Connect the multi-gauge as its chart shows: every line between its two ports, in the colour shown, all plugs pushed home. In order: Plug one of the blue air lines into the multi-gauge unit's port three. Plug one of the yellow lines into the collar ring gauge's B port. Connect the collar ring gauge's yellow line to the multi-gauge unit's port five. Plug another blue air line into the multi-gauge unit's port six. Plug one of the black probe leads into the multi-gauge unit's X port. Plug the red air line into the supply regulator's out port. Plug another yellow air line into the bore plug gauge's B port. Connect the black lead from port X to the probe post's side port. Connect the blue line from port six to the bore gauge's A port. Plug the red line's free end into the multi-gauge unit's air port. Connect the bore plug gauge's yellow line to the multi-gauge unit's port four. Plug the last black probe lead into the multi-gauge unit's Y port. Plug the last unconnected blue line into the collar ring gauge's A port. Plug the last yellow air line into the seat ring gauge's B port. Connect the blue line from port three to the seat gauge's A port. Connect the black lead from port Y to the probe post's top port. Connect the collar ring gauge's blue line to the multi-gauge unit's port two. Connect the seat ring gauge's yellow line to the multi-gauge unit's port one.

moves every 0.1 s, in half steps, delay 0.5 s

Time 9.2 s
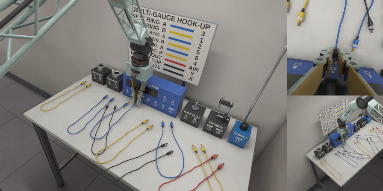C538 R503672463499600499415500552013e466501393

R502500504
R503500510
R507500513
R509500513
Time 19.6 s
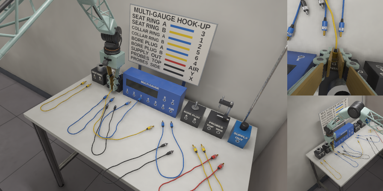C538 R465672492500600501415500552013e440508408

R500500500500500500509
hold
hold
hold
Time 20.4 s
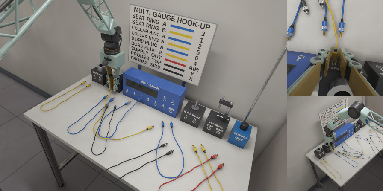C538 R465672492501600501415500552023e439508408

R552474435500516500500
R563488425500514502500
R567498421498514502500
R569500421498514500500
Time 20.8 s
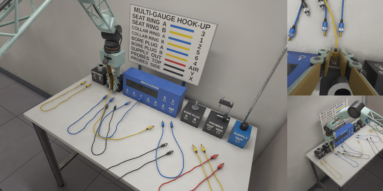C538 R465669492500600500416500554023e439506407

R569498421498512500500
R569500421496512500500
R569500423496514500500
R569500423498514500500
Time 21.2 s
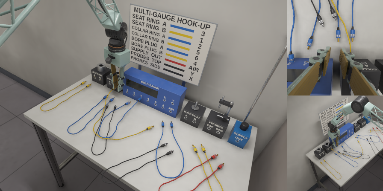C538 R475663479500600501422500562027e446496399

R569500421498512500500
R569500421496512500500
R567498423496512500500
R569502421496514500500
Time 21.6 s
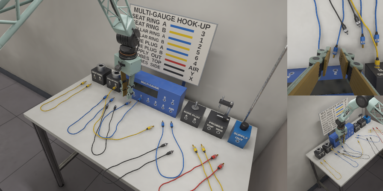C538 R490663462500600501429499570027e456489391

R567500423498514498500
R565500427498512498500
R553498440496510500500
R539500456496506500500
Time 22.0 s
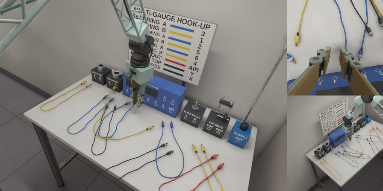C538 R505663445500600501436499577027e467485382

R521500476498504498500
R507500491498502498500
hold
hold
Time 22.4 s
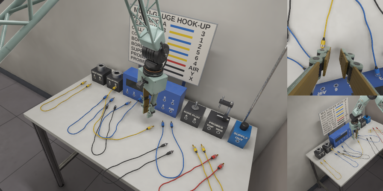C538 R519663428500600501444499583027e478482372

R498502500
R489514495
R479528488
R477544485
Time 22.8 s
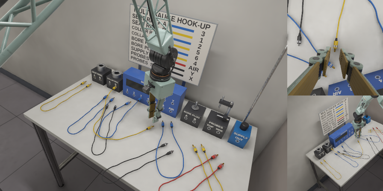C538 R525663421500600501447499585027e482481369

R483552490
R491550495
R494542497
R498526500
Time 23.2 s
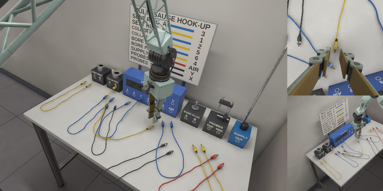C538 R524664421500600500447500585027e482482369

R500518500
hold
hold
hold
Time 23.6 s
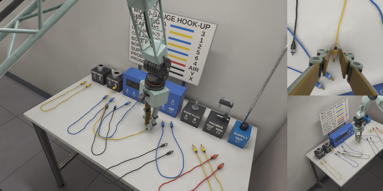C538 R520675419500600500447500585027e483488373

R500500500500498500473
hold
R500500500500500500500
hold
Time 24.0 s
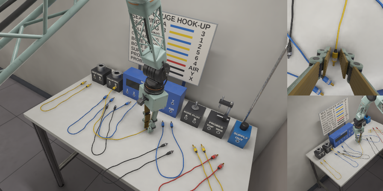C538 R520679418500600500447500585027e484491374

hold
hold
hold
hold
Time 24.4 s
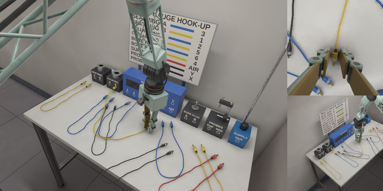C538 R520679419500600500446500584025e484491374

R501484506500494500500
R502466514500486500500
R501448528500478500500
R503444543500472500500
R505454561498470500500
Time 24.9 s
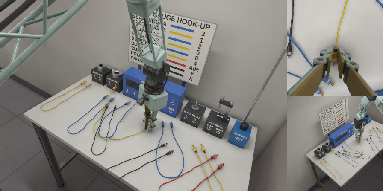C538 R520679419500600500446500584013e484491374

R506472575498468500500
R505494581500468500500
R505504579502472500500
R509516565504480500500
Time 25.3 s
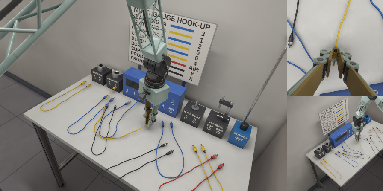C538 R520671423500600500436500577013e482487373

R511526547504488498500
R513528532504494498500
R512526521
R507516511
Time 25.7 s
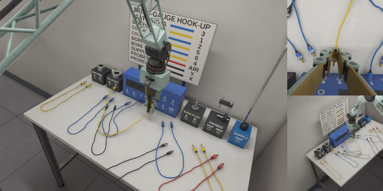C538 R522665439500600498419501559013e478489378

hold
R500498500502498498500
hold
R500500500500500500500
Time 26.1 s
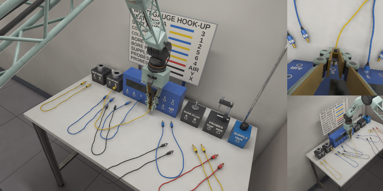C538 R524670449500600499415500552013e478498384

R500500500
R502502504
R505504509
R507502513
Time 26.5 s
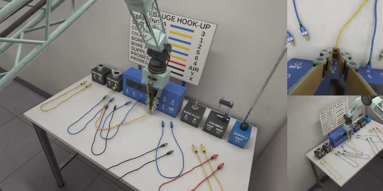C538 R525671450500600500414500552013e479499384

R509500513
R509500513
R508502515
R510502517
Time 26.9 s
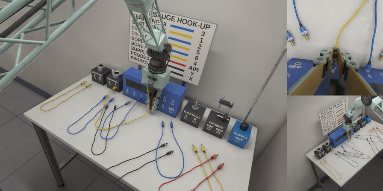C538 R525672450500600500415500552013e479500384

R510502517
R514502522
R514502522
R507502511
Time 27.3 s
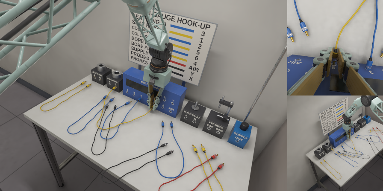C538 R526672453500600499414500552013e480502386

R504502504
R502500502
R504500504
hold
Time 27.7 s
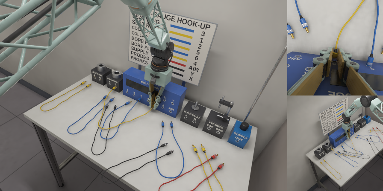C538 R528672455499600498415500552013e480505386

hold
R500500500500500500500
R500500500500500500500
hold
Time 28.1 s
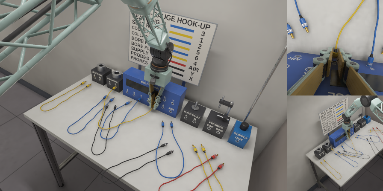C538 R528672455500600499415500552013e480504386

hold
R500500500500500500510
R500500500500500500509
hold
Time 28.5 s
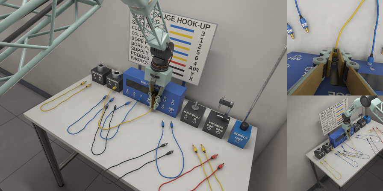C538 R528672455499600499415500552013e480504386

hold
R500492498500498500500
R500474496502496500500
R503460488502490500504
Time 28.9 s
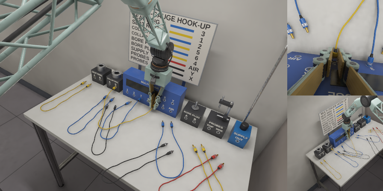C538 R528672455500600499415500552015e480504386

R509460471500480500500
R519470456500472500500
R531484443500468500500
R539494436498466502500
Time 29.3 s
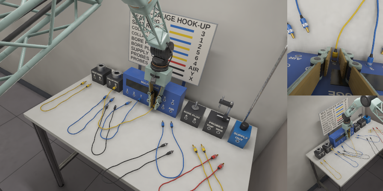C538 R528671455500600499414500551023e480504386

R540502434498464502500
R535502436498466500500
R530498449498474500500
R522498466498482500500
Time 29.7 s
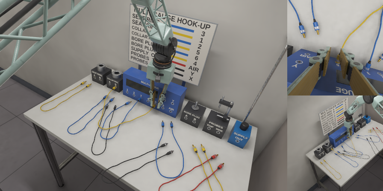C538 R530663447501600501407500536027e480495381

R510500485
hold
R500500500
hold
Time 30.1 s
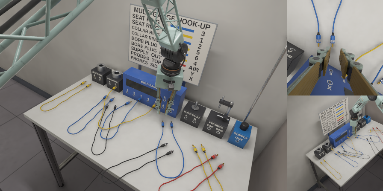C538 R538663433500600501401500511027e486491373

hold
R497514488
R497532473500498500500
R499548472
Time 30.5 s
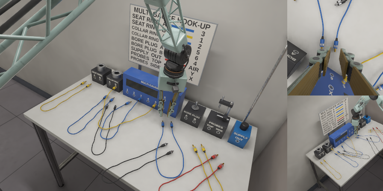C538 R540663430500600501400500505027e489490370

R500552480
R497548490
R498540496
R500526500
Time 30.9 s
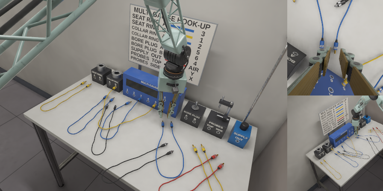C538 R540665428500600500400500505027e489491370

R500518500
hold
hold
hold
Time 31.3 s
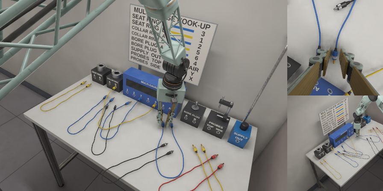C538 R540676424500600500400500504027e492496371

R500500500500500500473
hold
hold
hold
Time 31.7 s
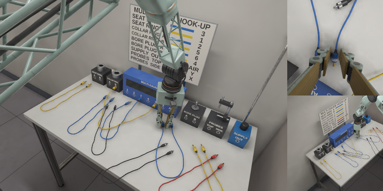C538 R540679424500600500400500504027e493499373

hold
hold
R497484506500508500500
R497468512500518500500
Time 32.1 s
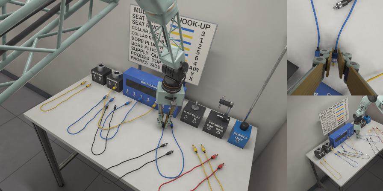C538 R540679424500600500400500504014e493499373

R494454515500526500500
R494456519500530500500
R489458523498532500500
R485466528498532502500
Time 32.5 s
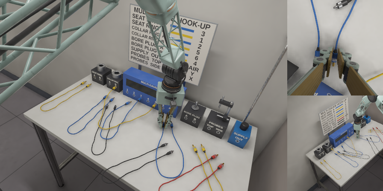C538 R540678425500600500400500505013e493499373

R478482538500532502500
R475496543500530500500
R483512542500522500500
R496522538502514500500
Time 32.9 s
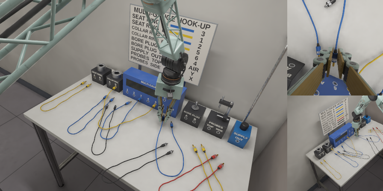C538 R539669428500600501403500525013e490493372

R505528529502508500500
R510524521
R507514511
hold
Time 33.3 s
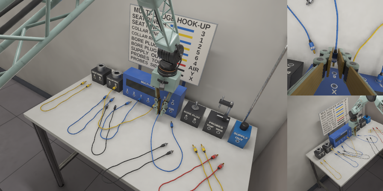C538 R534666437500600499412500547013e485493375

R500498500
R500500500
hold
hold
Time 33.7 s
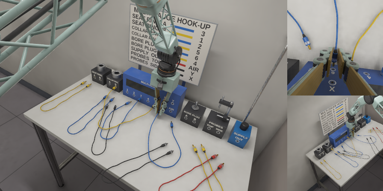C538 R535671442500600499414500552013e486500380

R502500504
R503502510
R507502513
R508500515
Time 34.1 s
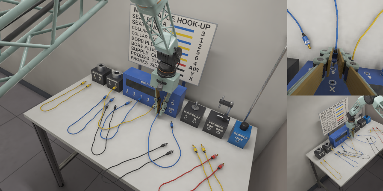C538 R535671443500600500414500552013e486500380

R510500515
R510500515
R510500517
R510500519
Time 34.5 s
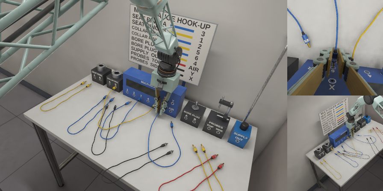C538 R536672444500600500414500552013e486501380

R512500521
R513502524
R507500511
R504500504
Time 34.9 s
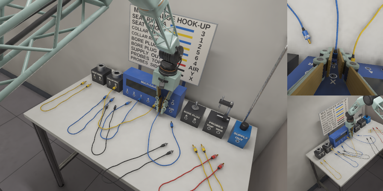C538 R537671447499600499414500551013e486503381

R502500502
hold
hold
R500500500
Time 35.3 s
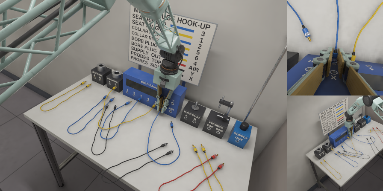C538 R538672448499600497414500552013e487506382

hold
hold
hold
R500500500500500500510
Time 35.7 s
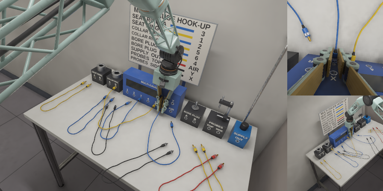C538 R538672448500600499414500552013e487505382

R500500500500500500509
hold
hold
hold
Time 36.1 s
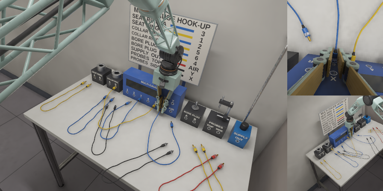C538 R538672448500600500414500552013e486504382

hold
R500494500500502500500
R500478498500506500500
R500462486500510500504
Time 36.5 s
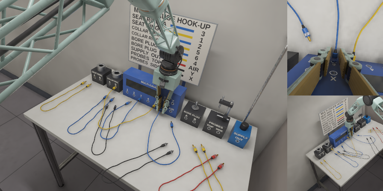C538 R538672448500600499414500552023e487504382

R498458460500516500500
R501466434500522500500
R505482416500522500500
R508494406500522502500
R511500403498524502500
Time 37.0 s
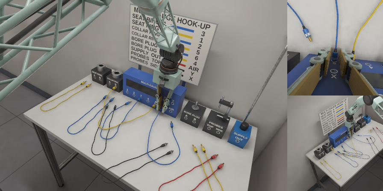C538 R538669448500600500416500554023e486503381

R511500403498524502500
R509500404498524502500
R508500406496524502500
R508500410496522502500
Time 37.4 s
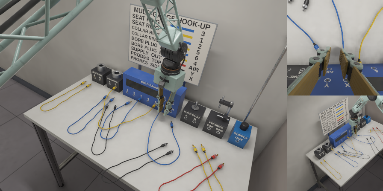C538 R539663432501600501425500567027e486491373

R509500422496518502500
R507500440496514502500
R502500464496508502500
R502500486
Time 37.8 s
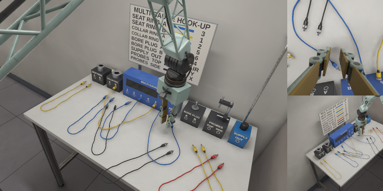C538 R541663411501600502439499579027e491483362

hold
R500500500498500500500
hold
hold
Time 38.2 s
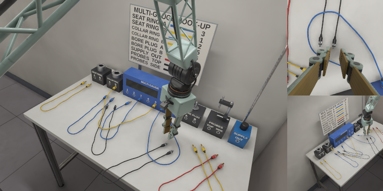C538 R542663396500600501450499587027e495478353

R489514495
R477530487
R475546487
R481552490
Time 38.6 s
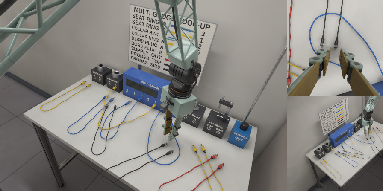C538 R542663395500600500450500587027e495478353

R489552495
R496540500
R500526500
R500516500
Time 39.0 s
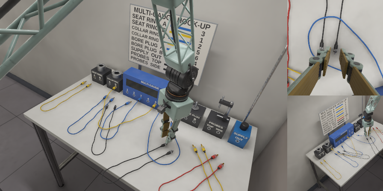C538 R539667393500600500450500587027e495479354

R500508500
hold
hold
R500500500500500500473
